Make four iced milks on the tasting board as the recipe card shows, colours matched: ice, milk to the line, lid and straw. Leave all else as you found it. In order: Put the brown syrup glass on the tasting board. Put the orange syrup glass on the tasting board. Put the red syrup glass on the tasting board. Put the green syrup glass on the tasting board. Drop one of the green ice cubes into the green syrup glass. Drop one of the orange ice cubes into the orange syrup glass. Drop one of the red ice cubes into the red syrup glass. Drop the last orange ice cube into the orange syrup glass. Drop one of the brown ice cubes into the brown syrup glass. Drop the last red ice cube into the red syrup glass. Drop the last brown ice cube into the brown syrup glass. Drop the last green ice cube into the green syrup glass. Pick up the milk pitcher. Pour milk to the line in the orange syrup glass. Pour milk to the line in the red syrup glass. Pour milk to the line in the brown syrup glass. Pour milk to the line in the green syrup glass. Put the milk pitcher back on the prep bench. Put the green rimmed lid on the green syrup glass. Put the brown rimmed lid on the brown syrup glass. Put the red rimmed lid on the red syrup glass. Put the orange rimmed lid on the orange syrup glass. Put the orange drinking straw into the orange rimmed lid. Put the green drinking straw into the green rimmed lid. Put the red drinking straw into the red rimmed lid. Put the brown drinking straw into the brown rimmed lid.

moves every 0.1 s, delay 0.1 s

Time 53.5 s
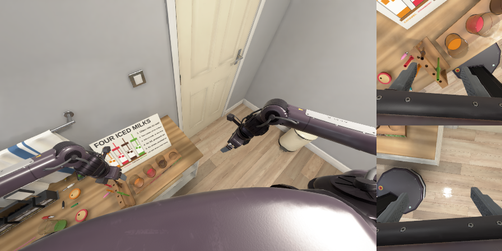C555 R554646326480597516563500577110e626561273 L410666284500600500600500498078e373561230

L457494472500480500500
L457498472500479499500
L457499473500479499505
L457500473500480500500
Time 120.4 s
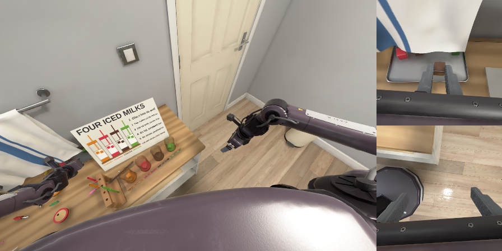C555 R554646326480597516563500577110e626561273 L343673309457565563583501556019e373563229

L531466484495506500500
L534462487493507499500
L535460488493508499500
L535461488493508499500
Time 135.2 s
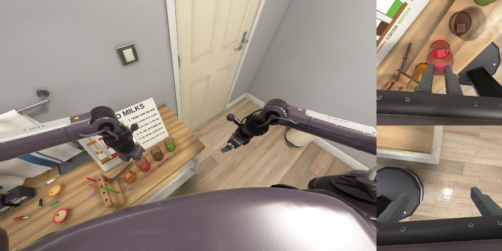C555 R554647326480597516563500577110e626560272 L441648304500600500596500471019e383555264

hold
hold
L500500499
hold
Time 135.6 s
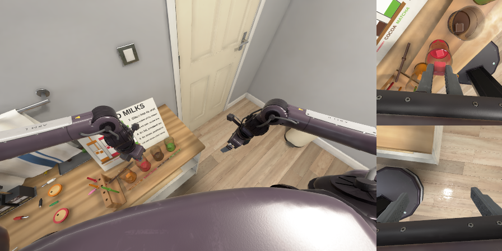C555 R554646326480597516563500577110e626561273 L441648304500600500596500471019e384555265

hold
L499500499
hold
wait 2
L499509499500501500500
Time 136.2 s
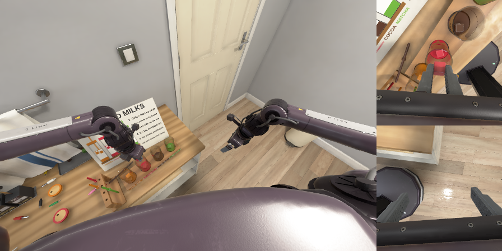C555 R554646326480597516563500577110e626561273 L441649304500600500596500471019e384555265

L499518500
L499522500
L499521499
L500519499
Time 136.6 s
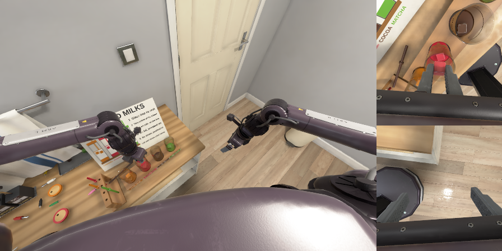C555 R554647326480597516563500577110e626561272 L441656304500600499596500470019e384558266

L500515499501500500504
L499509499
hold
L500500499500500500500
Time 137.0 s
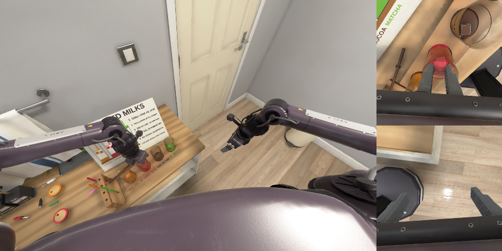C555 R554646326480597516563500577110e626561272 L441662304500600500595500470019e385562266

hold
hold
hold
hold
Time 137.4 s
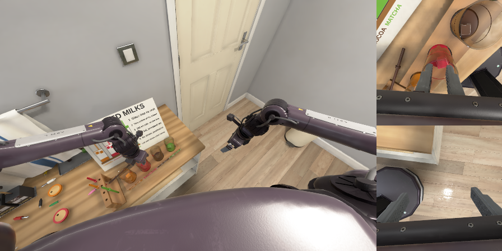C555 R554647326480597516563500577110e626561272 L441662304500600500595500470023e385562266

hold
hold
L499498498
hold
L500499499
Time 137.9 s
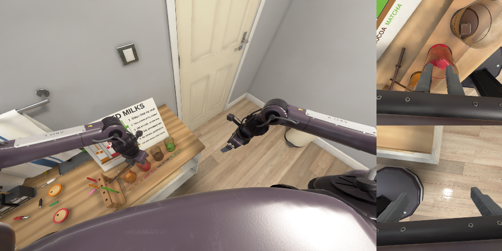C555 R554647326480597516563500577110e626561272 L440662304500600500595500470023e385562266

hold
hold
L499488499
L499475498e496487498
L494467496501498501500e493482494
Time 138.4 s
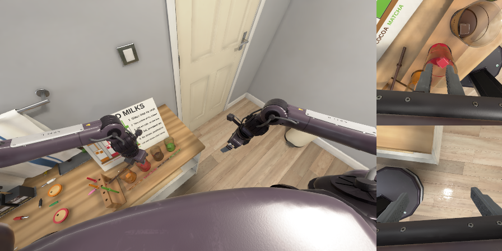C555 R554647326480597516563500577110e626561272 L441658304500600500595500470023e385561266

L488465493503496501500e488480485
L475469487506492502500e480482469
L463474481509488503504e478486454
L457477477510486504500
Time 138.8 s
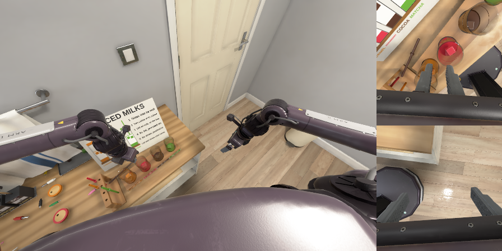C555 R554647326480597516563500577110e626560272 L432644300497600507598504479023e379552257

L455479477511485504500
L453481480511484504500
L452484484511484504500
L449488489512483505500
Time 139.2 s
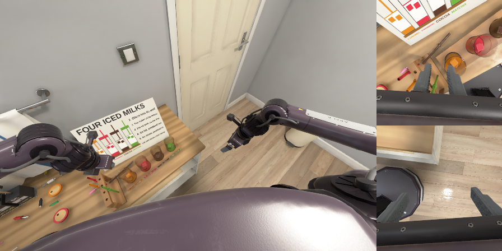C555 R554646326480597516563500577110e626561273 L413635292488597522599511504027e372550229

L447492494513482505500
L445495498513482505500
L444497500514482505500
L444498501514482505500e513502463
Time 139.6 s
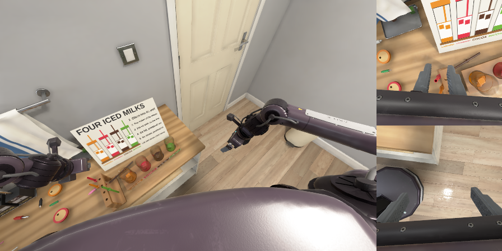C555 R554646327480597516563500577110e626561273 L389632290473590535593515533027e375550203

L444498500514482505504e513503470
L445497501514482505500e510503478
L445498500513482505500
L446502503514482505500
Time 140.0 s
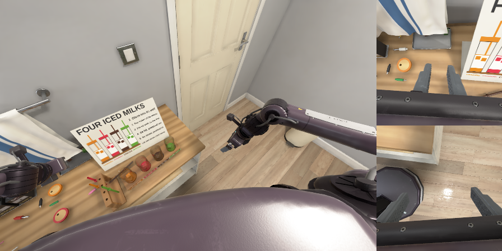C555 R554646327480597516563500577110e626561273 L364631290456579542579512560027e381551189

L449511506513483504504
L460523512510487504500
L471534518508490503500
L481542522506493502500
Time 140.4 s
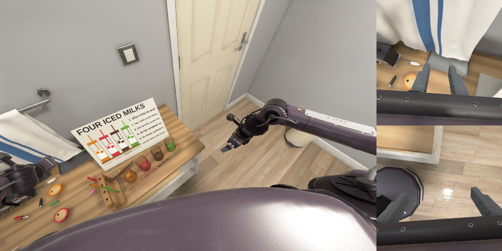C554 R554647327480597516563500577110e626561274 L344639293442569543562505578032e379551193

L488544524504496502500
L493544523503497501503
L495542521502498500500e497516555
L497533517502499500497
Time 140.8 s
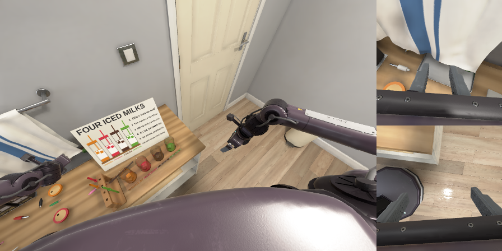C555 R554647326480597516563500577110e626561273 L337658303437565542556501583035e372553217

L499523510502499500500
L501510506
L502503501
L502500500500500500497
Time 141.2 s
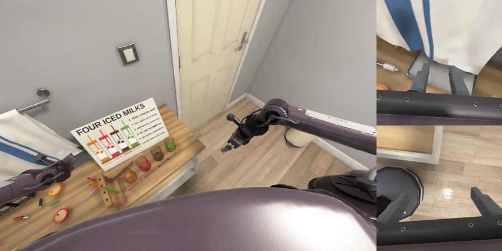C555 R554646326480597516563500577110e626561273 L336666307436564542555500584032e372558229

hold
hold
hold
L496506502
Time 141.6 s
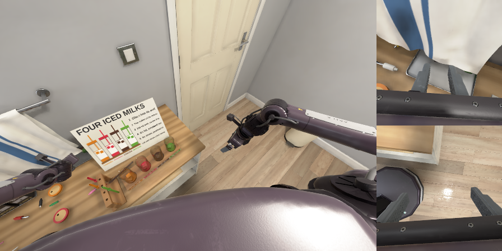C555 R554647326480597516563500577110e626561273 L336667307436564542555500584031e372558230

L492513504500500500503
L490518506
L489519508
L490516507
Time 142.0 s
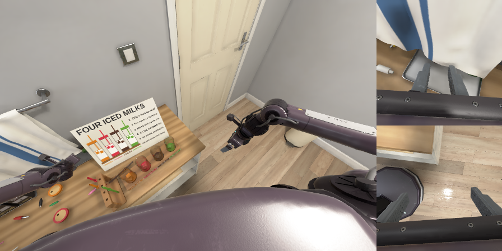C555 R554646326480597516563500577110e626561273 L332673309436564542555500584031e373562235

L491513506500500500497
L491510505
L491508505e505513507
L492507504
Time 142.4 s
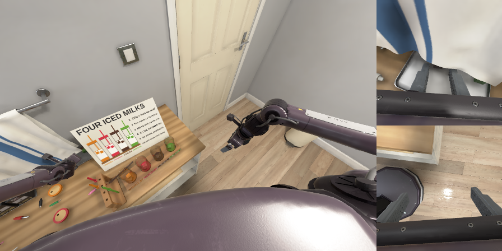C555 R554646326480597516563500577110e626561273 L327679312436564542555500584034e376567241

L493506504
L496503503
hold
hold
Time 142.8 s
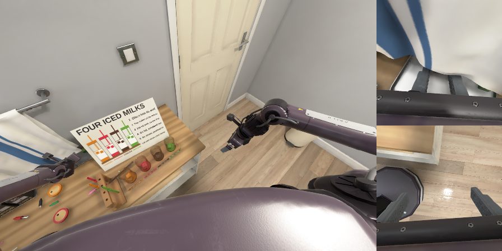C555 R554646326480597516563500577110e626561273 L325682314436564542555500584031e377571243

L501498499500500500497
hold
L501499499500500500497
hold
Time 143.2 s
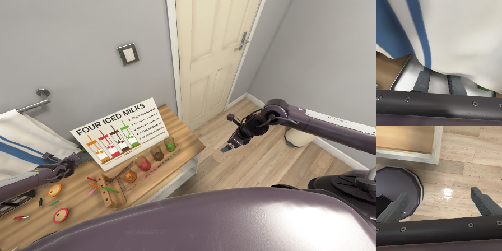C555 R554646326480597516563500577110e626561273 L325681314436564542555500584025e377571243

L501499499500500500497
hold
L500499499500500500497
hold
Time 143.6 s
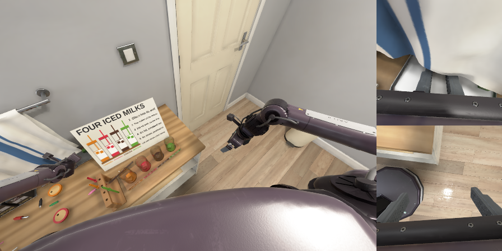C555 R554646326480597516563500577110e626561273 L325682314436564542555500584020e377571243

L501499500500500500497
hold
hold
hold
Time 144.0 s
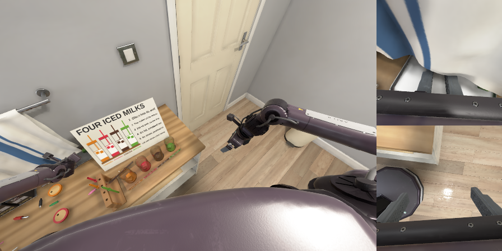C555 R554646326480597516563500577110e626561273 L325682314436565542555500584020e377571243

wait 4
L509494493
L519488486
L525483482
L526480482
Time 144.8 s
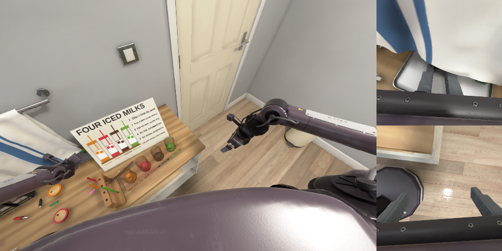C555 R554646326480597516563500577110e626561272 L329679311436565542555500584019e376568239

L522472485
L517463489
L509454494
L503448498
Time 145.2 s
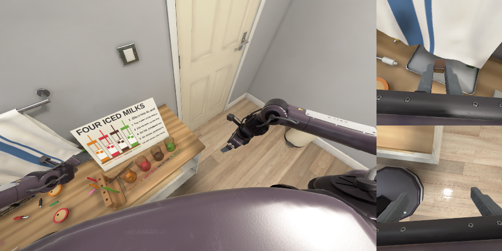C555 R554646326480597516563500577110e626561273 L339667305436565542555500584019e372559227

L500445499
L500445499
L500445500
L500445500
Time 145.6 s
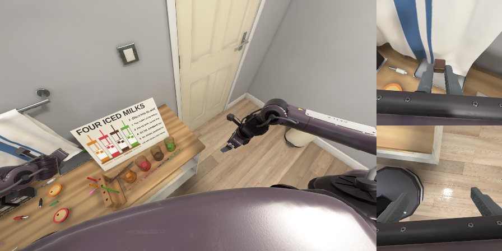C555 R554646326480597516563500577110e626561273 L339644305436565542555500583019e373551212

L501445500499500500500
L506447501498502500500e504500485
L519455503496506499500
L533465505493511498500
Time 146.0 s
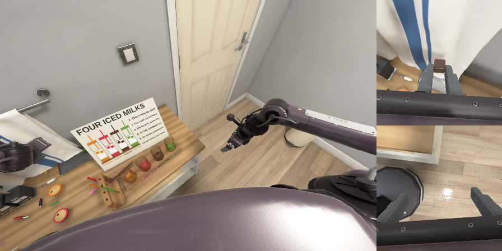C555 R554646327480597516563500577110e626561273 L341621305437565542557501582019e375548202

L545481506489515498500
L552494508488518498500
L555501508488519497500
L555502508487519497500
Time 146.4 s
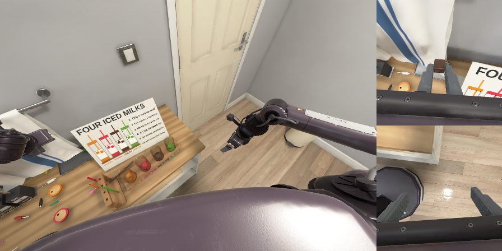C555 R554647327480597516563500577110e626561273 L359611308448573545573510568019e374549204

L555501507487519498500
L555502506488519497500
L555502506488519497500
L555501506487519497500
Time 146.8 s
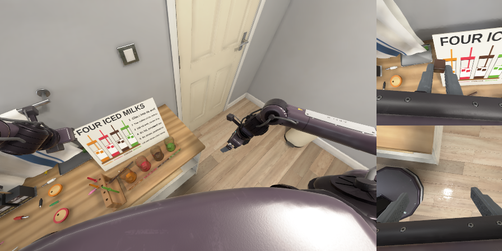C555 R554647326480597516563500577110e626561273 L383612311465583543590517541019e372549216

Re499502501 L555501506487519497500e502491549
L555501506488519497500e506482548
L553501505488518498500e510478549
L553504503487518498500e515476550
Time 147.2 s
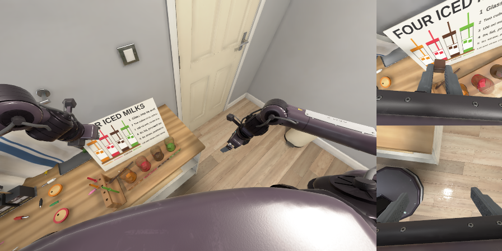C555 R554647326480597516563500577110e626561273 L407613315480591535598518510019e372545236

L552510504488519497500e520474547
L551518504489518497500e524475546
L545527503490516497500e527481544
L540535502490515498500e527494542
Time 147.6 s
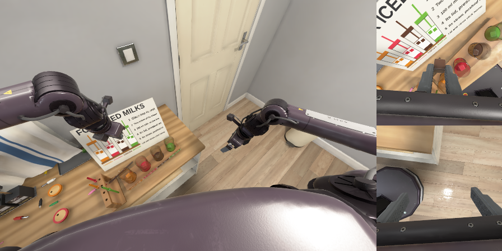C555 R554646326480597516563500577110e626561273 L429618317491597521597514480019e380534257

L537539502491513498500e526509540
L535541502492512497500
L533540502493512497500
L531537501494512498500
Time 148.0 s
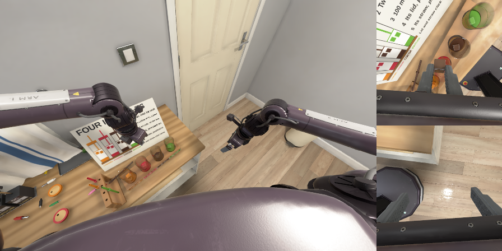C555 R554647326480597516563500577110e626561272 L446634318497600508591506458019e392536275

L524528500495509499500
L516519500497506499500
L507510500499503499500
L501502499
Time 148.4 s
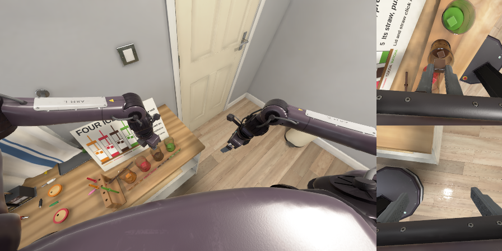C555 R554647326480597516563500577110e626561272 L457648319499600500584501446019e402544284

hold
hold
hold
hold
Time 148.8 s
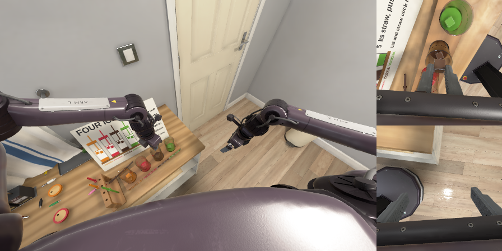C555 R554647326480597516563500577110e626561272 L458648319500600500584500445019e402544285

L498509498
L497519497499500500500
L498523497
L499521499
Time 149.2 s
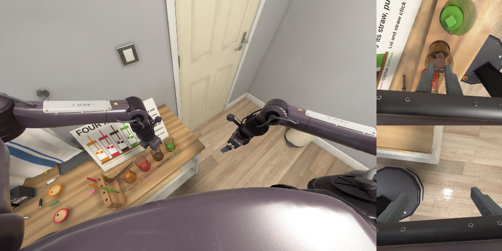C555 R554647326480597516563500577110e626561272 L457653319500600500584500445019e402547285

L499519499
L499516499501500500504
L500509498
hold
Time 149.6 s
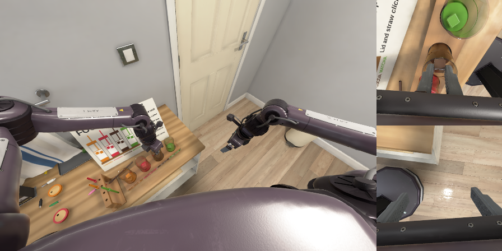C555 R554647326480597516563500577110e626561272 L457661319500600499584500445019e404552286

hold
hold
hold
hold
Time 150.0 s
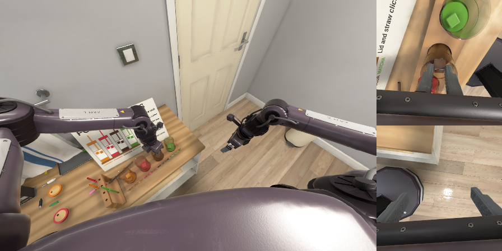C555 R554647326480597516563500577110e626561272 L457662319500600500584500445020e404552286

hold
hold
hold
hold
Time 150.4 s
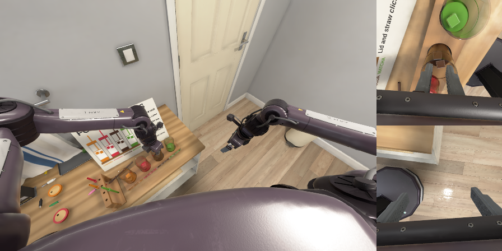C555 R554647326480597516563500577110e626561272 L457662319500600500584500445023e404552286

hold
L499487499
L498475499
L492469495502498500500e488481491
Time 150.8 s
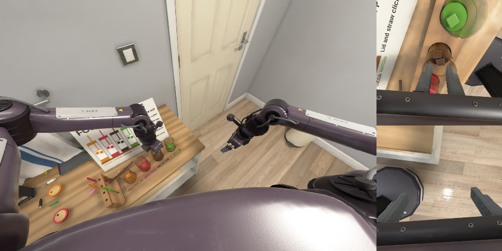C555 R554647326480597516563500577110e626561272 L457658319500600500584500445023e403551286

L483470489504495499504e478482482
L469481482507492499500e464488468
L458493475510490499500e459496458
L453499473511488499500
